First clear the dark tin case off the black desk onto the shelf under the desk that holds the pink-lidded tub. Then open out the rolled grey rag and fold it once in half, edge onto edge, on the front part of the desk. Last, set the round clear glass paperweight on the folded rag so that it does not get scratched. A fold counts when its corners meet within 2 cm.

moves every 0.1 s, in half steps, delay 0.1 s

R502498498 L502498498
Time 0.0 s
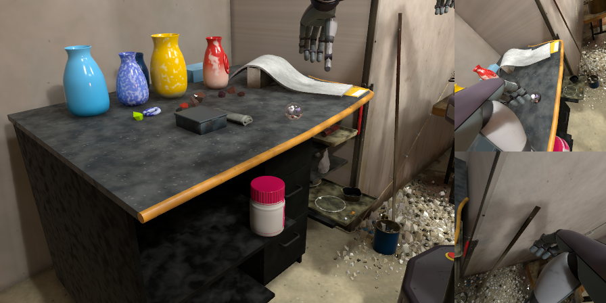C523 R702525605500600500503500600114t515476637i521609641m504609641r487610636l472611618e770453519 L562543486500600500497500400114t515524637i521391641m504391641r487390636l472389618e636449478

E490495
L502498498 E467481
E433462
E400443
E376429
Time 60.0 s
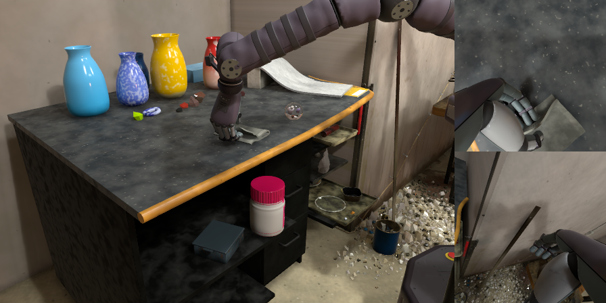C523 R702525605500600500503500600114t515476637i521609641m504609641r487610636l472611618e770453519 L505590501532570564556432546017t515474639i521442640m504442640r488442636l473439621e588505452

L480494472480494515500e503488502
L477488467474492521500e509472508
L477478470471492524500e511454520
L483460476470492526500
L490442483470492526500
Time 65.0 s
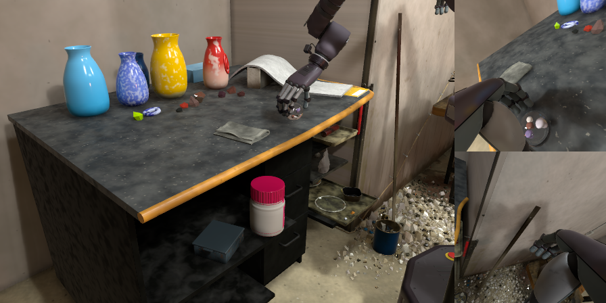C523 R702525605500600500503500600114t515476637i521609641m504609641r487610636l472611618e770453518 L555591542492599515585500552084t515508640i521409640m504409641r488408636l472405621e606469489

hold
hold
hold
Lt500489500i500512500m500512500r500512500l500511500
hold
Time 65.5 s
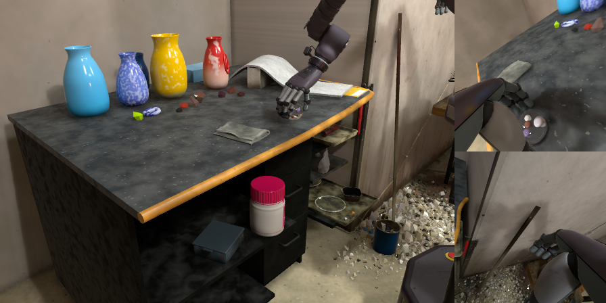C523 R702525605500600500503500600114t515476637i521609641m504609641r487610636l472611618e770453518 L555593542491599515585500552083t515507640i521409640m504409641r488408636l472406621e605471490

Lt500489500i500512500m500512500r500512500l500511500
Lt500491500i500512500m500512500r500512500l500511500
Lt500492500i500511500m500511500r500511500l500512500
Lt500493500i500499500m500500499r500505500l500505500
L503498499t500499500i500500499m500499499r500502500l500503500
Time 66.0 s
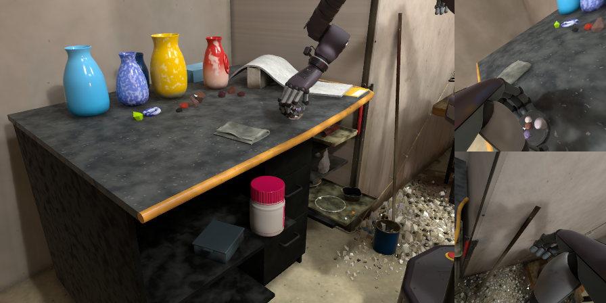C523 R702525605500600500503500600114t515476637i521609641m504609641r487610636l472611618e770453518 L555593542491599515585500552053t515495640i521426641m504427641r488429636l473426621e605470490

Lt500491500i500503499m500501499
Lt501486499i500511498m500506499
Lt501484499i499511498m500507499
Lt501481497i499515497m500510498r500504500l500504500
L501494498m500510498
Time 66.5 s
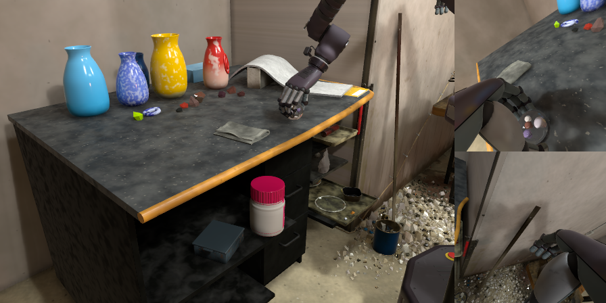C523 R702525605500600500503500600114t515476637i521609641m504609641r487610636l472611618e770453518 L555593542491599515585500552052t515492640i521425640m504425641r488429636l473427621e605471490

L501488498r500504500l500504500
L499478497
L496464492
L487450487r500503499
L472444474
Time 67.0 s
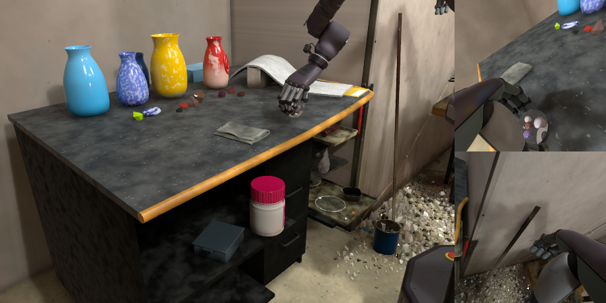C523 R702525605500600500503500600114t515476637i521609641m504609641r487610636l472611618e770453518 L555590541491599515585500552051t516492640i521426640m503426641r487433636l473431621e606469490

L454450461
L434462445
L414474431
L403482422
L399486417t499481498m501509498e482512466
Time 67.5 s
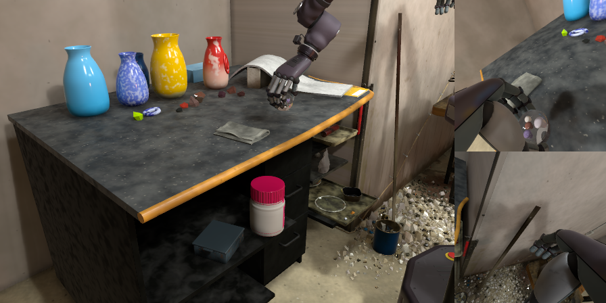C523 R702525605500600500503500600114t515476637i521609641m504609641r487610636l472611618e770453518 L543582532492599515585500552051t516492640i521426640m503426641r487434636l473431621e611464486

L401486418e479518464
L398488416
L402490421
L412496427
L427506440
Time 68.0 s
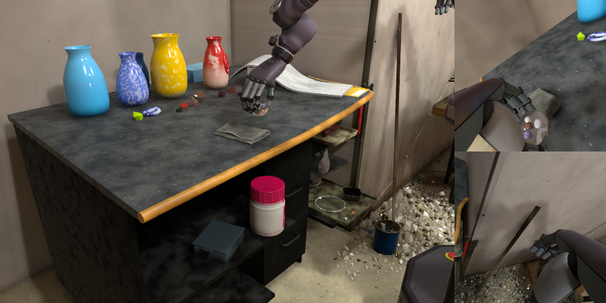C523 R702525605500600500503500600114t515476637i521609641m504609641r487610636l472611618e770453519 L522580516492599515585499552051t515493640i521426640m504426641r487434636l473431621e607468479

L445520453
L462530464
L474534475
L482530483
L490522490
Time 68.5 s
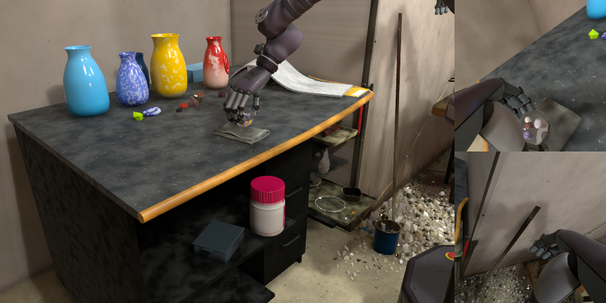C523 R702525605500600500503500600114t515476637i521609641m504609641r487610636l472611618e770453519 L512586508492599515585499552051t515493640i521426640m504426641r487434636l473431621e601474474

L495514494
hold
hold
hold
hold
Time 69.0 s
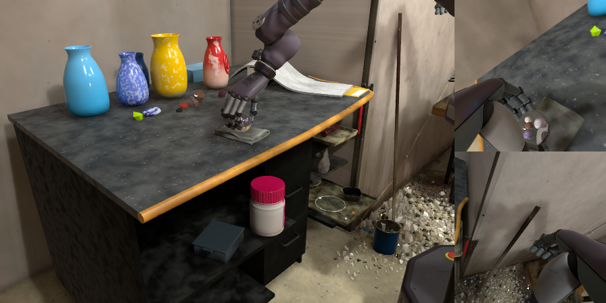C523 R702525605500600500503500600114t515476637i521609641m504609641r487610636l472611618e770453519 L511589507491599515585500552051t515493640i521426640m504426641r487434636l473431621e599477474

L502498497
L502500497
L501504498
L501508498
L501510498
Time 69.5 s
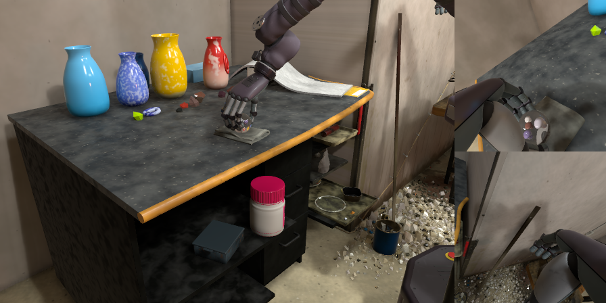C523 R702525605500600500503500600114t515476637i521609641m504609641r487610636l472611618e770453518 L511589507491599515585500552051t515493640i521426640m504426641r487434636l473431621e599477474

L501510498
L503510499
L503510499t501479497i499515497m500510498l500501500
L501496498
hold
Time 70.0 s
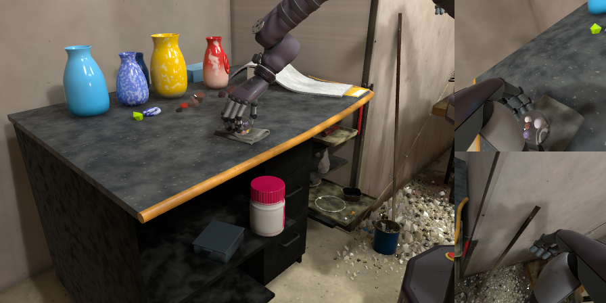C523 R702525605500600500503500600114t515476637i521609641m504609641r487610636l472611618e770453519 L510591507491598515585500552051t515493640i521427641m504427641r487435635l473432621e598478474

hold
hold
hold
hold
Lt500478497l500501500
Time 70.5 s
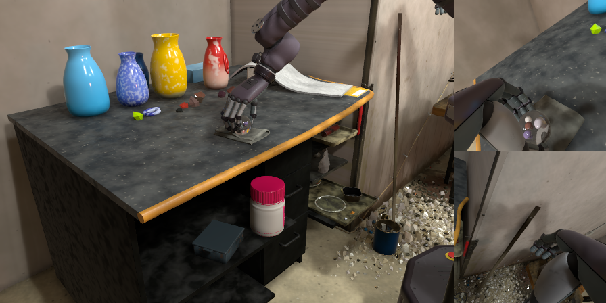C523 R702525605500600500503500600114t515476637i521609641m504609641r487610636l472611618e770453519 L510591507491599515585500552051t516493640i521427641m504427641r487435635l473432621e598478474

L504500498t500482498i500512498m501507498r500499500l500499500
Lt500493499i500502499m501499499r500492501l500490501
Lt499505500i500491500m500490499r500488501l500482500
Lt499509499i500489499m500489499r500481500l500482499
L501498498t499511499i500489499m500489499l500488499
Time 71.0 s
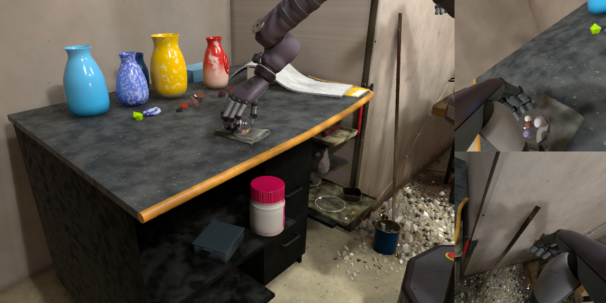C523 R702525605500600500503500600114t515476637i521609641m504609641r487610636l472611618e770453519 L511591507491599515585500552058t516494640i521422641m504421641r487425636l473419622e598478474

Lt500506500i500494500m500495500
Lt500501500i500499500m500499500
hold
L501492498
L501484498
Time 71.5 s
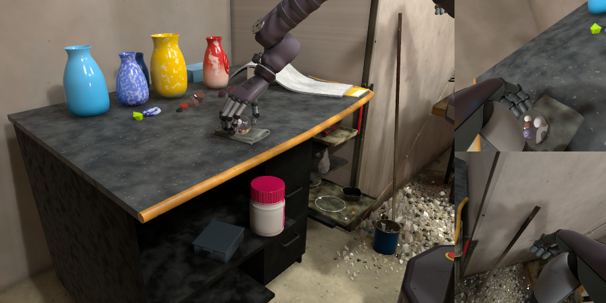C523 R702525605500600500503500600114t515476637i521609641m504609641r487610636l472611618e770453519 L511591507491599515585500552072t515502639i521414640m504414640r487414636l473411621e598478474

L501466498
L503450499t500502500i500498500m500499500r500498500l500498500
L503434495t500513500i500487500m500487500r500486500l500487500
L505424489t500514500i500486500
L508412474m500489500
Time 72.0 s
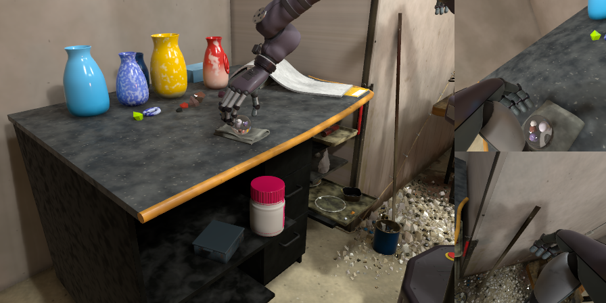C523 R702525605500600500503500600114t515476637i521609641m504609641r487610636l472611618e770453519 L511583506491599515585500552087t515509640i521407641m504407641r487406636l472403621e601475474

L514404459l500497500e560440500
L521402444l500499500e571434510
L522404435e575436518
L521420441e564448517
L514440454e547464513
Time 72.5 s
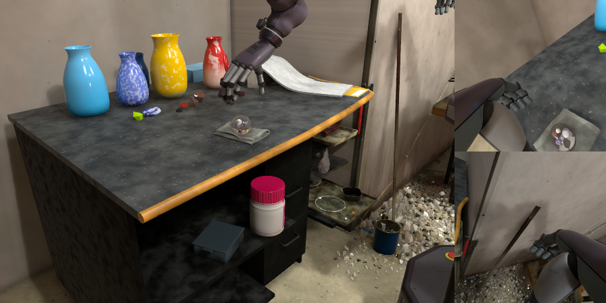C523 R702525605500600500503500600114t515476637i521609641m504609641r487610636l472611618e770453519 L514564497491599515585500552100t515516639i521401640m504401640r487400636l472397621e613463475

L509464470
hold
hold
hold
hold
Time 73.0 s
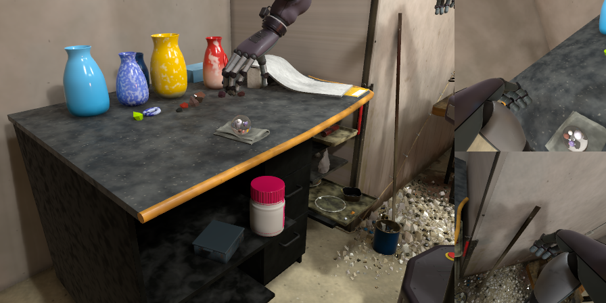C523 R702525605500600500503500600114t515476637i521609641m504609641r487610636l472611618e770453519 L515559493491599515585500552100t515516639i521401640m504400640r487400636l472397621e619458476

hold
hold
hold
hold
hold
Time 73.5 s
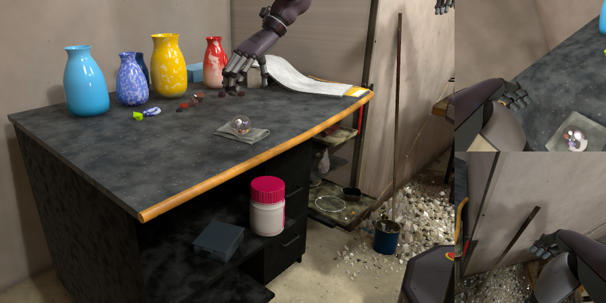C523 R702525605500600500503500600114t515476637i521609641m504609641r487610636l472611618e770453519 L515559493491599515585500552100t515516639i521401640m504400640r487400636l472397621e619458476

hold
hold
hold
hold
hold
